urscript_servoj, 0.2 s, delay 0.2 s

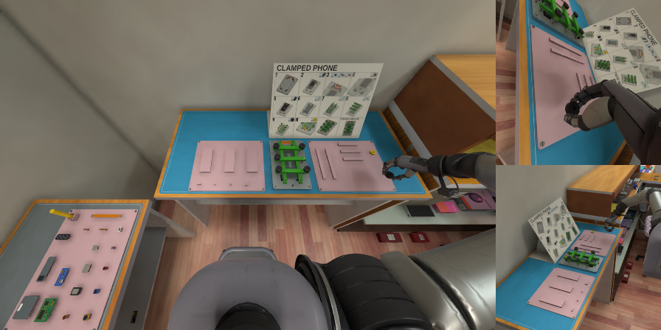R joints 143 70 -13 61 -1 -58 -103, 404 -530 58, 0 0 -100, 76 65 0, 19, tips 13 23 104, 20 55 105, 5 54 105, -9 35 47. Torso joints 830. Base. Head 0 59. Camera 118 -3 602, 52 0 -86, 0 -100 0
servoj([2.4935, 1.2202, -0.2271, 1.0634, -0.0089, -1.0174, -1.7939])
rq_move(196)
set_thumb([0.013, 0.023, 0.104])
set_index([0.020, 0.055, 0.105])
set_middle([0.005, 0.054, 0.105])
set_ring([-0.009, 0.035, 0.047])
set_torso([0.830])
set_base([0.000, 0.000, 0.0000])
set_head([0.0017, 1.0292])

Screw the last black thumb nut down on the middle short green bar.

servoj([2.6250, 1.0894, -0.2614, 1.2383, -0.0646, -1.0831, -1.8171])
rq_move(243)
set_thumb([0.013, 0.033, 0.102])
set_index([0.019, 0.048, 0.104])
set_middle([0.005, 0.051, 0.104])
set_base([0.000, 0.000, -0.0001])
